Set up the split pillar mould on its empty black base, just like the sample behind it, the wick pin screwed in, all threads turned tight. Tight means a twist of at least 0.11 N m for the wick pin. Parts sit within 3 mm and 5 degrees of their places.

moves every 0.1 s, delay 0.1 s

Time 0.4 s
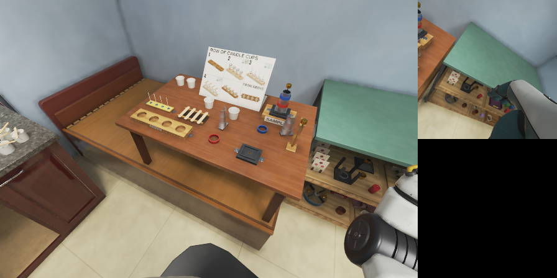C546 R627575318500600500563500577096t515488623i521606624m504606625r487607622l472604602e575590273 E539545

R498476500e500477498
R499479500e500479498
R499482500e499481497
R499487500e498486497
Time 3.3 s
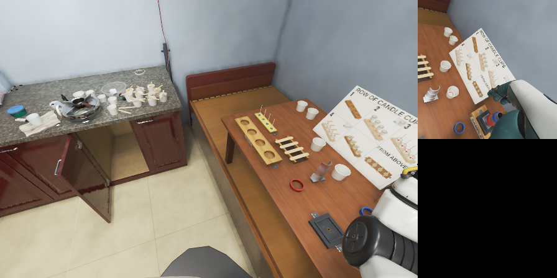C545 R628577319500600500563500577096t515488623i521606624m504606625r487607622l472604602e575591273 E539545

B518495564
B516495558
B513496549
B511496541
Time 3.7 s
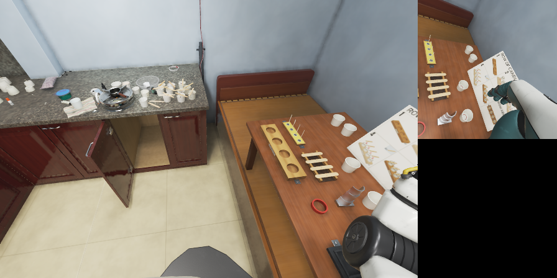C545 R628577319500600500563500577096t515488623i521606624m504606625r487607622l472604602e574591273 E539545

B509497531
B506498522
B503499512
hold
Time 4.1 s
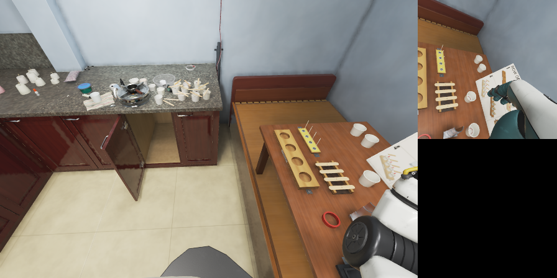C545 R628577319500600500563500577096t515488623i521606624m504606625r487607622l472604602e574591273 E539545

hold
hold
hold
hold
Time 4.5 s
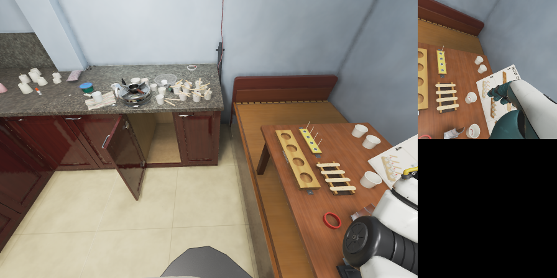C545 R628577319500600500563500577096t515488623i521606624m504606625r487607622l472604602e575591273 E539545

hold
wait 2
E498500
E486501
E462503
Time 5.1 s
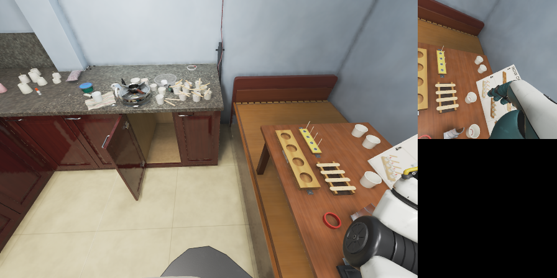C545 R628577320500600500563500578096t515488623i521606624m504606625r487607622l472604602e575591273 E539545

E430506
E397508
E369510
E349512
